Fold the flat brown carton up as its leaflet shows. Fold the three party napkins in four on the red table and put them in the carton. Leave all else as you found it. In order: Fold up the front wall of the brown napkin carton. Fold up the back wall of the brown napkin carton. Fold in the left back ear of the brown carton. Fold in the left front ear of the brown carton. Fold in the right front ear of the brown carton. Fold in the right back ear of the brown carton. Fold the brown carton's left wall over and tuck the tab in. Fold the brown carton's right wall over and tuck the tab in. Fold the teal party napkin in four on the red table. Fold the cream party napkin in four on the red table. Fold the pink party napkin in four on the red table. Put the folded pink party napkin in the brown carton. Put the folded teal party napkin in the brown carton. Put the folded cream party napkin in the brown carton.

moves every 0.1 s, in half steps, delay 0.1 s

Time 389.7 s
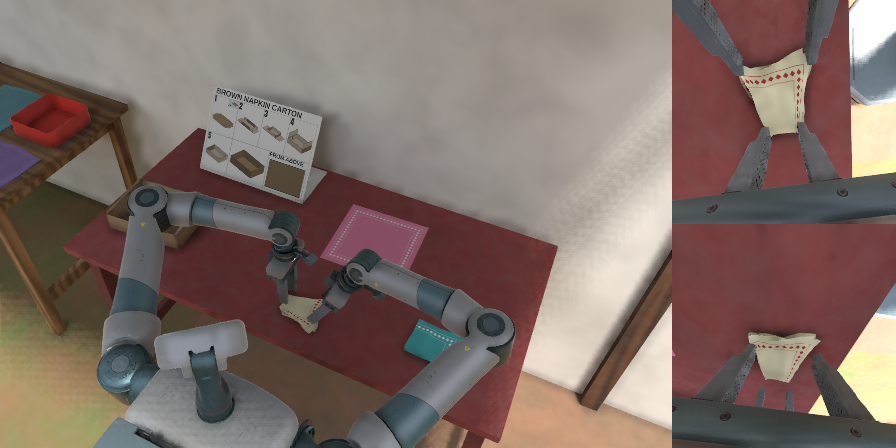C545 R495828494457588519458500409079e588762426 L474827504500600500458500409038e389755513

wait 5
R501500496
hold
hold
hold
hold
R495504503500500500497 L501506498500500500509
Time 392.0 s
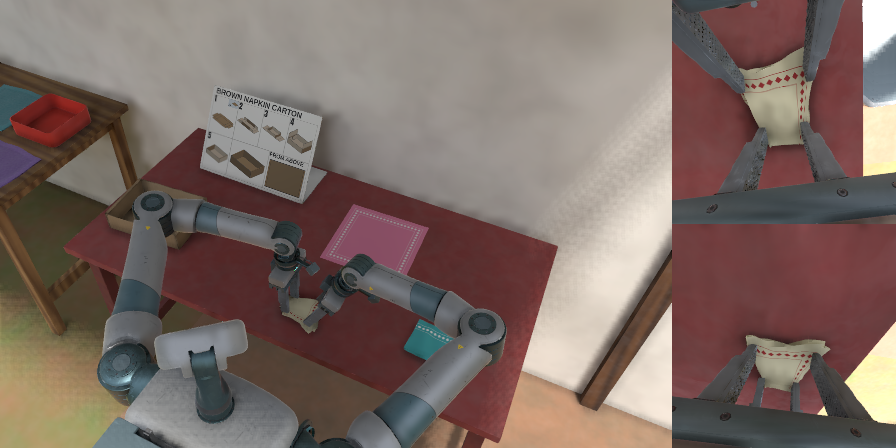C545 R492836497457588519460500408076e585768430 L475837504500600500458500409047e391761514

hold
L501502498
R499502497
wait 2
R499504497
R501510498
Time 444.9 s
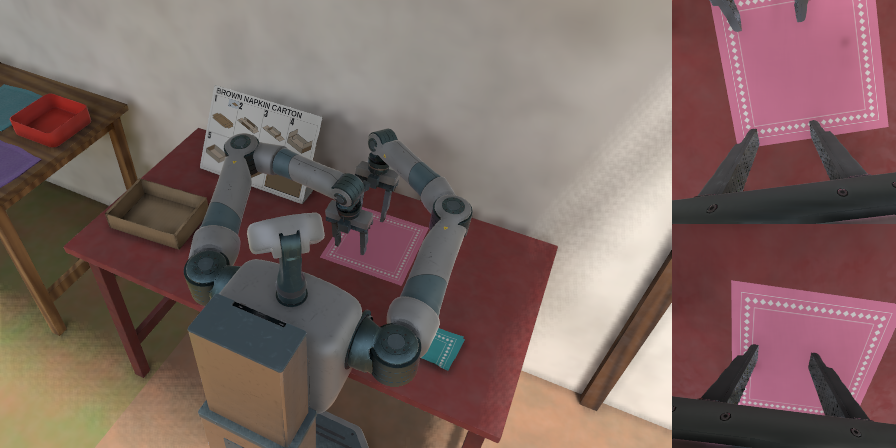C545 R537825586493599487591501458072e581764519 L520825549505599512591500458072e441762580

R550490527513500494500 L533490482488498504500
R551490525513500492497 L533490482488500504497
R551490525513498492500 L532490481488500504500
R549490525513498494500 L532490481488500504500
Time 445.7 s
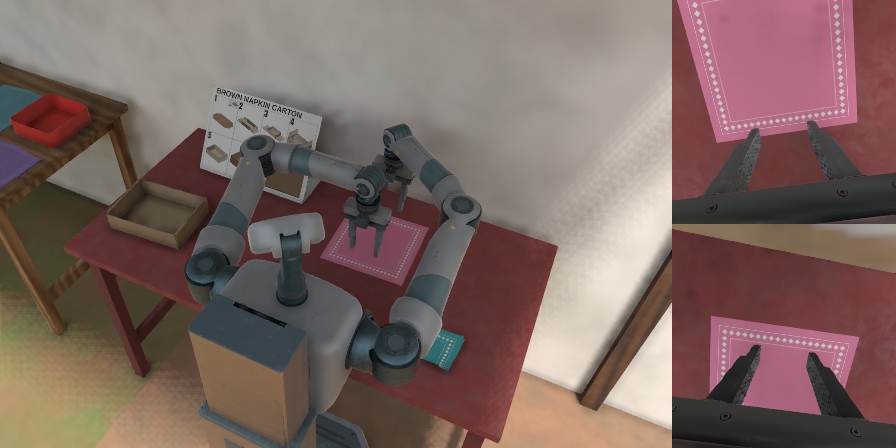C545 R551822594499600499591500459066e586761517 L529822545500600500591500459066e452762578

R503498499503500499500 L499502496500500500497
L499502497
hold
hold
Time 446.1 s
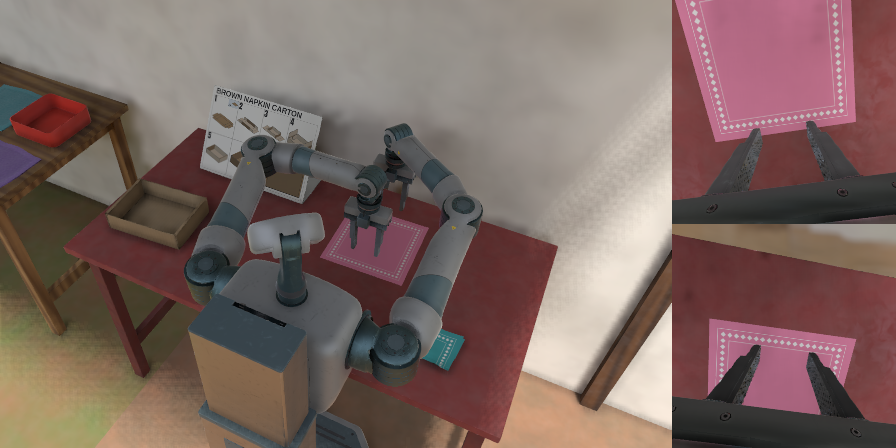C545 R551822594500600500591500459066e586761517 L529822545500600500591500459063e452762578

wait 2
R498510499500500500497 L501508498
R498518499 L499516497
R497528501 L498528499
R499534502 L498536499
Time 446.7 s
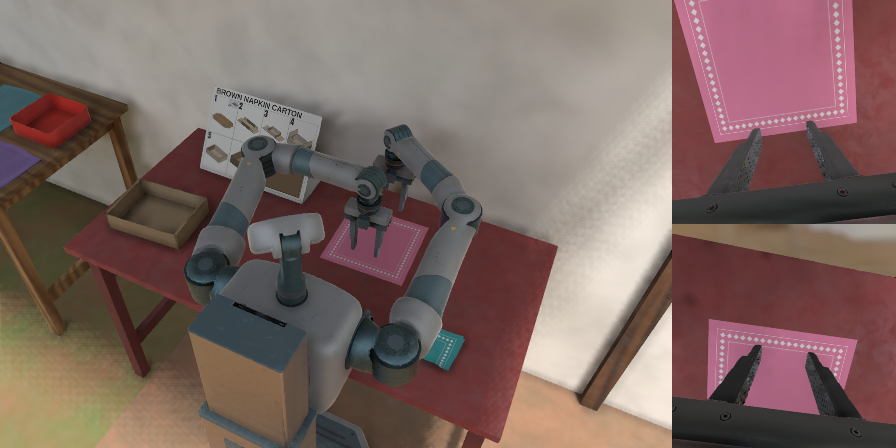C545 R551824595500600500591500459063e586762517 L529824545500600500591500459063e452763578

R499538502 L498540499
R499542502 L498540499500498500500
R499542502 L499540497
R500540500 L498540499
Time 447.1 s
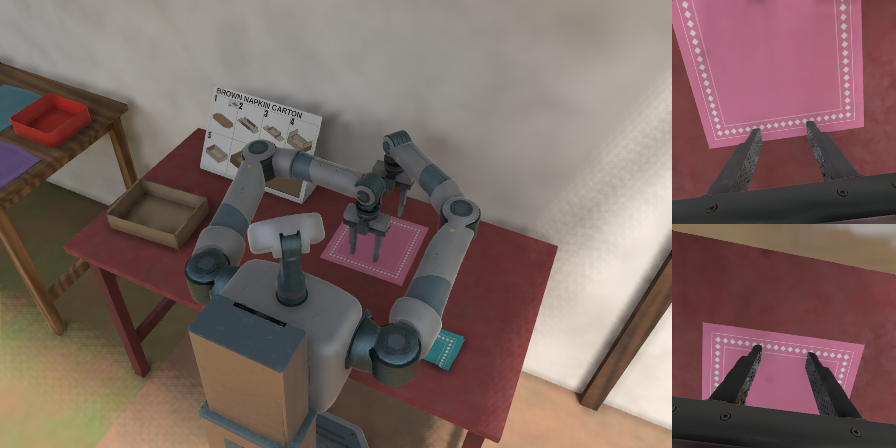C545 R551830595500600500591500459063e586766517 L529830545500600500591500459063e452768578

R500540500 L498542499
R499540497 L499540497
R499534497 L501534498
R499526497 L501526498e500508500
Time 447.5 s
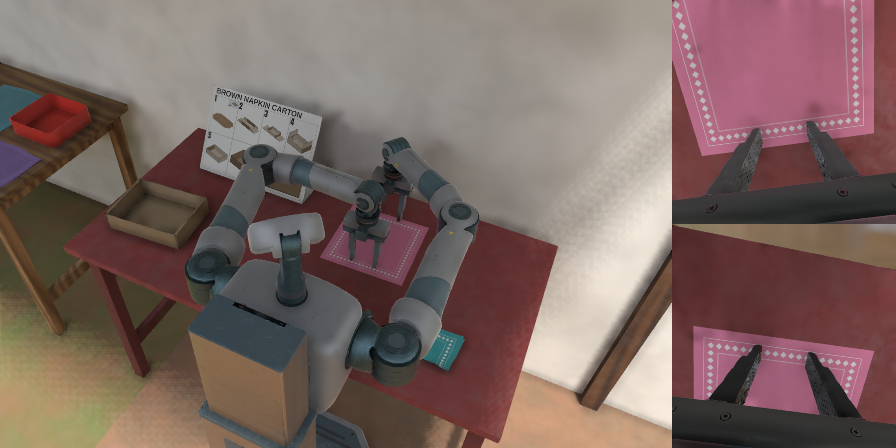C545 R551836596500600500591500459063e586769518 L529837545500600500592500460063e451772579

hold
R501508498
hold
hold
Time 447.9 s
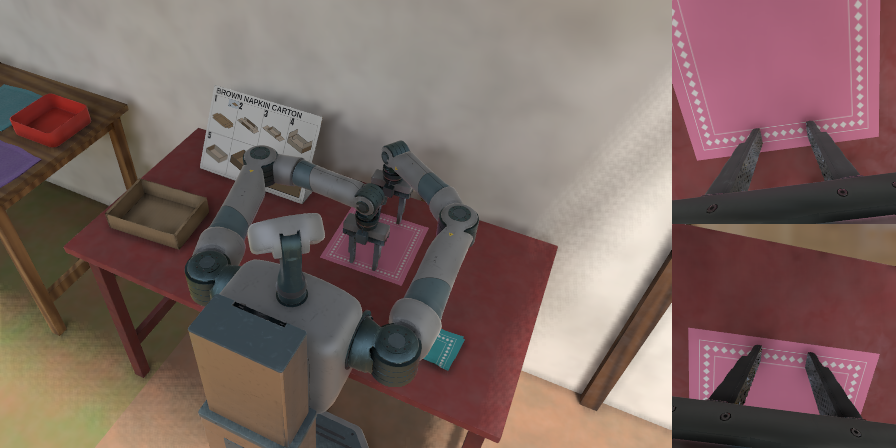C545 R551838596500600500591500459063e586770518 L529838545500600500592500460063e451772579

hold
R499502497 L501504498
R499504496 L501506498
R499508496 L499508497
R501510498 L499508497
R501510498 L499508497
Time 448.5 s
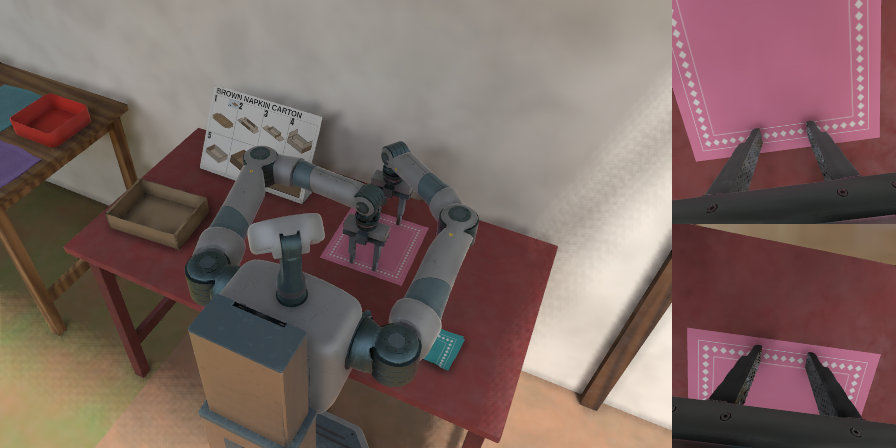C545 R551839595500600500591500459063e586771518 L529839545500600500592500460063e451772579

R501510498 L501510498
hold
R501508498 L501508498
R501508498500500500495 L499508497500500500496
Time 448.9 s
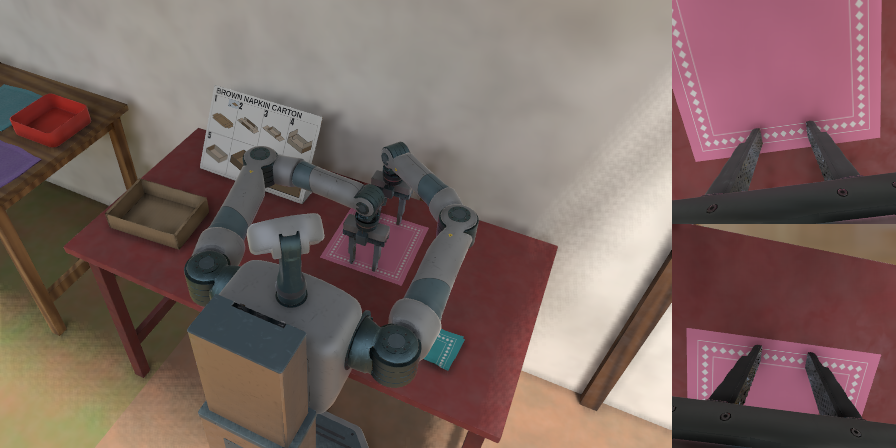C545 R551839595500600500591500459063e586771518 L529839545500600500592500460063e452772579

hold
hold
L499506497
R501506498
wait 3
R501506498500500500497 L501506498500500500497
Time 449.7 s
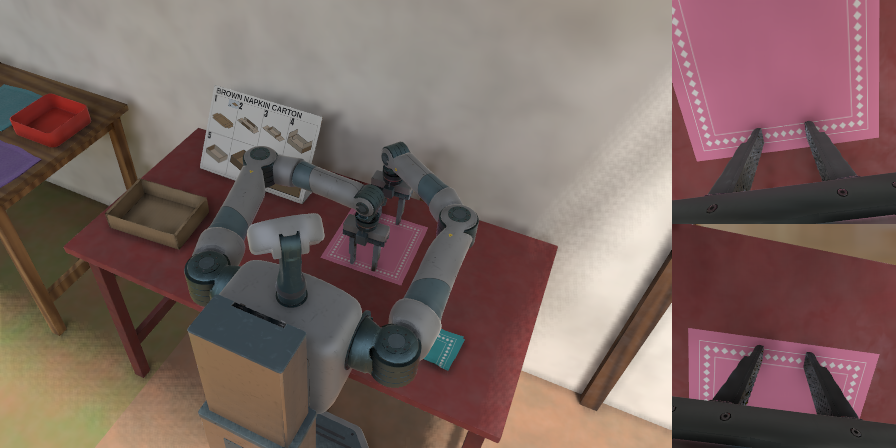C545 R551839595500600500591500459058e586771518 L529839545500600500592500460059e451772579

R501506498500500500496 L501506498500500500497
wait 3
R501508498 L498508499
hold
R501508498500500500503 L499506497
R499506497500500500497 L499506497500500500496
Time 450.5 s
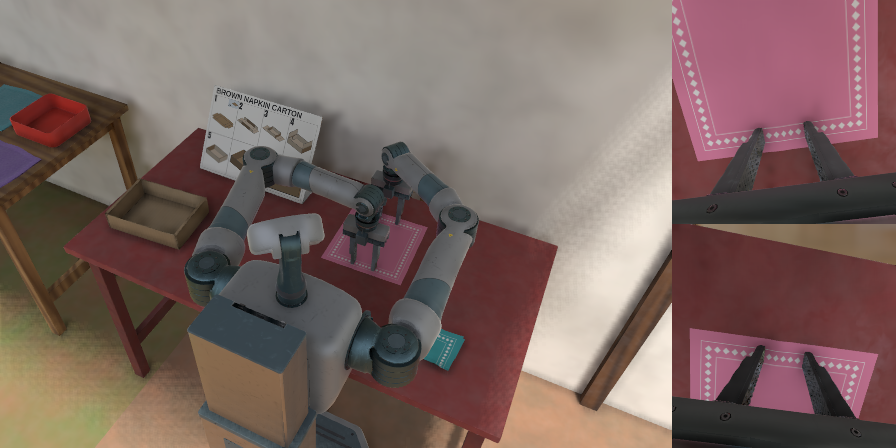C545 R551839595500600500591500459054e586771518 L529839545500600500591500460056e451772579

hold
R499508497
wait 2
R501506498
R501506498500500500503
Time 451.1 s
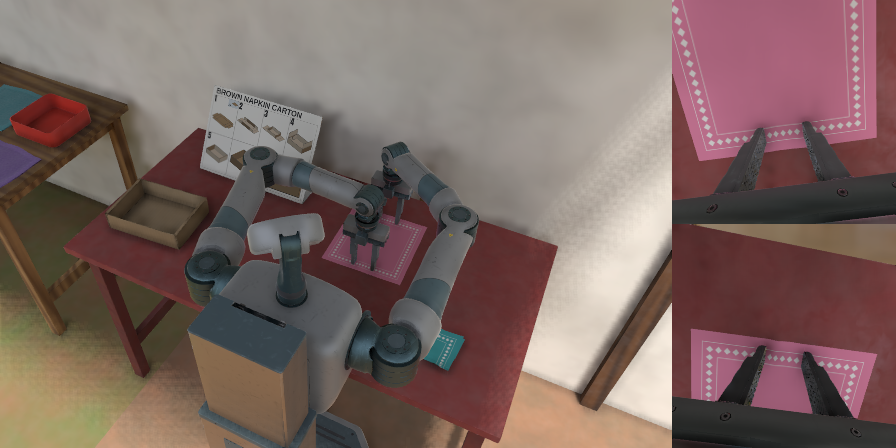C545 R551839596500600500591500459051e586771518 L529839545500600500591500460052e451772579

hold
R499506497500500500497
hold
hold
